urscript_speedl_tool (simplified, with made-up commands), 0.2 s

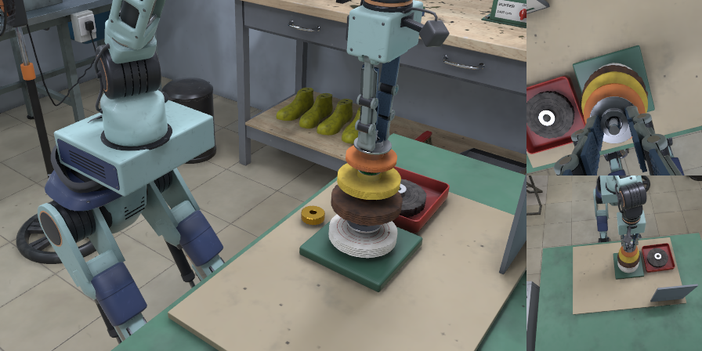R 162 391 759, 0 100 0, -63 1 -78, 29. Base. Camera 630, 0 53 85, 100 0 0

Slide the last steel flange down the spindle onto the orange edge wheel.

speedl(in_tool([-0.002, 0.000, 0.006, 0.00, 0.00, 0.00]), a=5)
rq_move(255)
set_base([0.000, 0.000, 0.00])
